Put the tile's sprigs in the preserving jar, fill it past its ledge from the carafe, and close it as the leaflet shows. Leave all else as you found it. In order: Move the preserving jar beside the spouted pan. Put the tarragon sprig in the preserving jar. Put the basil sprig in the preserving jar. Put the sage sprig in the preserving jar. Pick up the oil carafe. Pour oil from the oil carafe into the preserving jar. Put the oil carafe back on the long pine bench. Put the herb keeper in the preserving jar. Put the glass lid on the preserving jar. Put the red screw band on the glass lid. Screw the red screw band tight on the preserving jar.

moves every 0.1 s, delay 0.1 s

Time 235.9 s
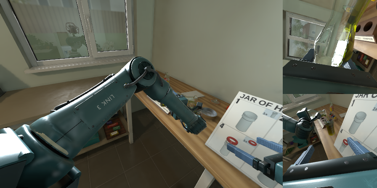C530 R589580304483541590598500518110e608600193 L540578375472501596504600500073e500527319 E530530

L500521500499500481500
L501521500499500482500
L503519499499500482500
L504517500500500482500
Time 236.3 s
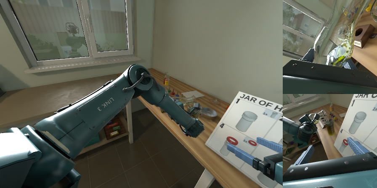C530 R589580304483541590598500518110e608600193 L540587375474510596532595499073e498532322 E530530

L504515500500500481500
L504515500499500481500
L504513499499501481500
L503511499500501482500
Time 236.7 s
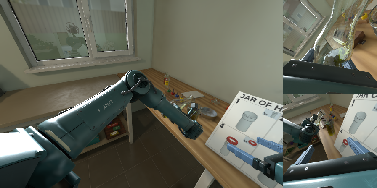C530 R589580304483541590598500518110e608600193 L542593375477517596554584498073e496537324 E530530

L502510499500500481500
L501509500499500481500
L500508500499500481500
L499508499499500482500
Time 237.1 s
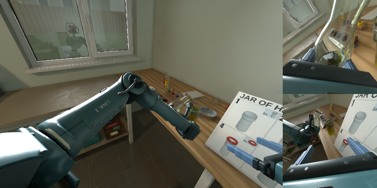C530 R589580304483541590598500518110e608600193 L543598375483523596575566497073e493540326 E530530

L500506500500500482500
L501505500500500483500
L501503500500500487500
L501502500500500492500
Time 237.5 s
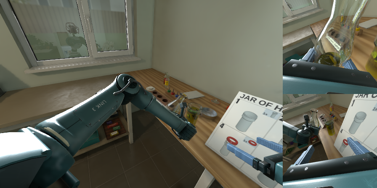C530 R589580304483541590598500518110e608600193 L543601375490528596591542497073e488542328 E530530

L500500499500500496500
hold
hold
hold
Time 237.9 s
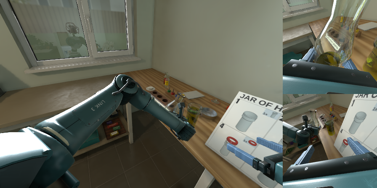C530 R589580304483541590598500518110e608600193 L543602375492528596593537497073e487543329 E530530

hold
hold
hold
hold
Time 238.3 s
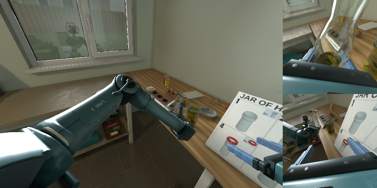C530 R589580304483541590598500518110e608600193 L543602375492528596593537497073e487543329 E530530

hold
hold
hold
hold
